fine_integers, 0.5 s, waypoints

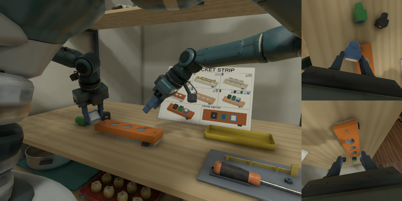R 462 -90 130, 13 63 -77, -98 21 0, 58. L 445 129 86, 36 18 -92, 80 -57 20, 45. Base. Camera -140 -244 281, 95 25 -20, 25 -97 1
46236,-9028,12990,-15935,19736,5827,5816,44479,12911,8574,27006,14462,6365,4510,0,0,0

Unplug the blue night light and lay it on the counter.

46229,-9027,12939,-15936,19737,5829,5817,43246,19856,4097,29491,13127,12259,3571,-63,-37,-4
